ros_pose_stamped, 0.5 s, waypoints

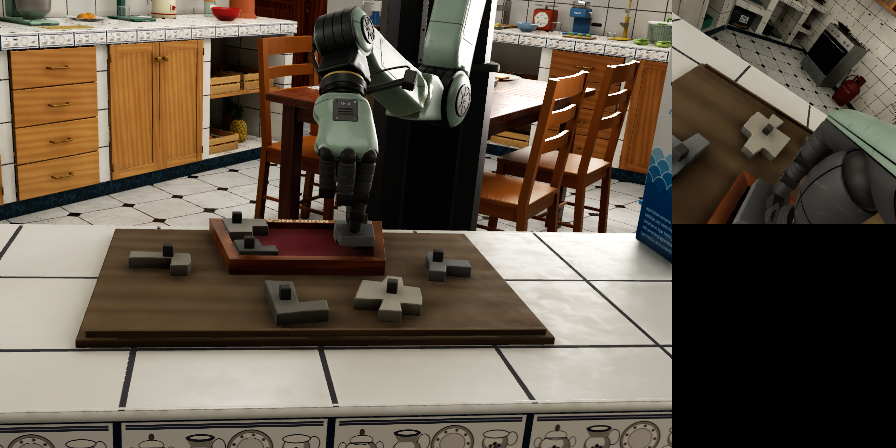R 512 -297 992, 2 2 -100, 99 -17 1, 1, tips 19 42 149, 21 69 151, 8 54 76, -13 52 67. Base. Camera 1538 -542 1325, -93 20 -31, 19 98 6
pose: {position: {x: 0.5115, y: -0.2969, z: 0.9924}, orientation: {x: -0.765, y: -0.644, z: -0.013, w: 0.002}}
gripper: {position: 0.0007}
thumb: {thumb_x: 0.0192, thumb_y: 0.0416, thumb_z: 0.1487}
index: {index_x: 0.0214, index_y: 0.0690, index_z: 0.1506}
middle: {middle_x: 0.0081, middle_y: 0.0538, middle_z: 0.0758}
ring: {ring_x: -0.0134, ring_y: 0.0520, ring_z: 0.0672}
base: {forward: 0.0000, left: 0.0000, turn_left: 0.000}

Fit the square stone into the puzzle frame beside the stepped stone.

pose: {position: {x: 0.5101, y: -0.2966, z: 0.9887}, orientation: {x: -0.773, y: -0.635, z: -0.010, w: -0.004}}
gripper: {position: 0.0000}
thumb: {thumb_x: 0.0196, thumb_y: 0.0496, thumb_z: 0.1466}
index: {index_x: 0.0225, index_y: 0.0606, index_z: 0.1477}
middle: {middle_x: 0.0080, middle_y: 0.0529, middle_z: 0.0763}
ring: {ring_x: -0.0133, ring_y: 0.0521, ring_z: 0.0673}
base: {forward: 0.0003, left: 0.0000, turn_left: 0.000}
